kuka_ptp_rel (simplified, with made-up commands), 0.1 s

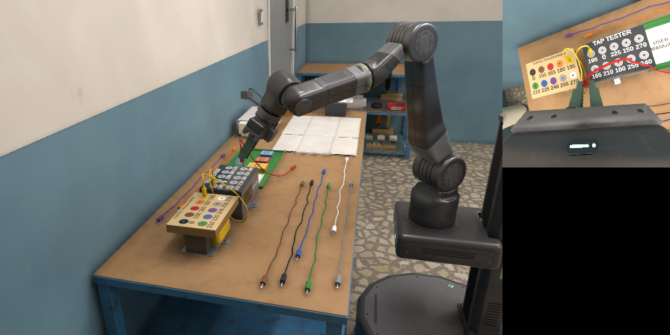R joints -38 29 72 -21 54 58, 617 277 213, 51 3 -86, -16 -98 -13, 11. Torso joints 252. Base. Camera 288 1344 628, 26 -89 -38, -96 -27 -3

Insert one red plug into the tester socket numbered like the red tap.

PTP_REL {A1 0.72, A2 0.75, A3 1.89, A4 -3.76, A5 -3.85, A6 -0.52}
GRIP(0.1)
